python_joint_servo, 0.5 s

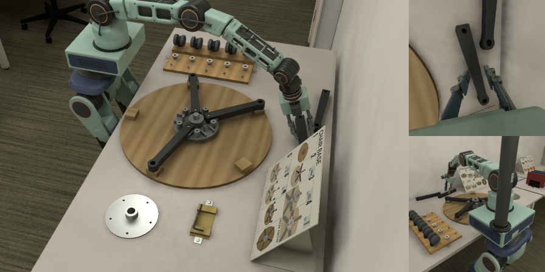R joints 9 76 -9 38 22 49 56, 804 -126 38, 35 7 -94, 91 20 35, 42. Torso joints 388. Base. Camera 727 -1314 1116, -17 69 -70, 97 25 1
arm.servo_j([0.163, 1.323, -0.156, 0.659, 0.379, 0.853, 0.972])
arm.gripper.move(0.042)
torso.move(0.388)
base.move(0.000, 0.000, 0.000)

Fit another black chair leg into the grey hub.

arm.servo_j([0.167, 1.367, -0.153, 0.631, 0.382, 0.835, 0.971])
